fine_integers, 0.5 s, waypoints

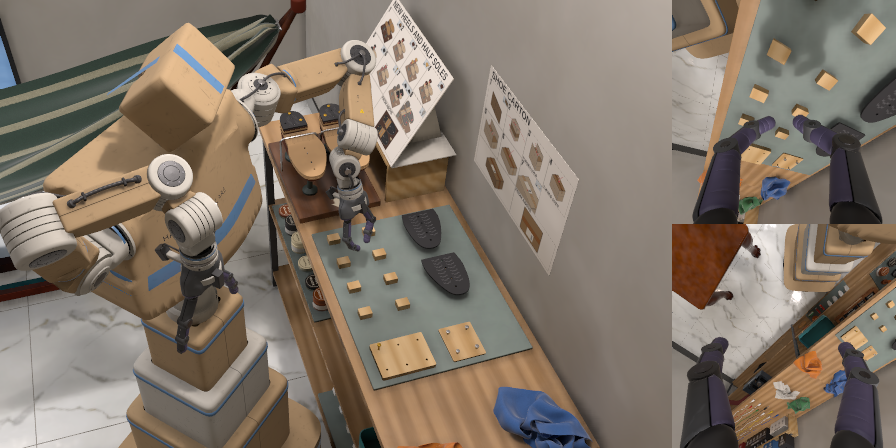R 280 -238 500, 0 0 -100, 0 100 0, 126, tips 0 -74 146, 0 74 147. L 264 360 130, 26 -5 -96, 19 98 0, 20, tips 0 19 146, 0 -18 147. Base. Camera 897 -883 1619, -35 61 -72, 86 51 1
27954,-23844,50026,-2,-31405,43,12610,0,-7443,14610,0,7371,14671,26410,35973,12995,2749,28587,-428,1975,0,1852,14588,0,-1783,14669,0,0,0

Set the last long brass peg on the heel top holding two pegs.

27946,-23930,50009,1,-31402,26,12610,0,-7436,14613,0,7360,14675,38018,21648,8414,2708,28235,-400,1992,0,1892,14592,0,-1792,14666,1,2,0
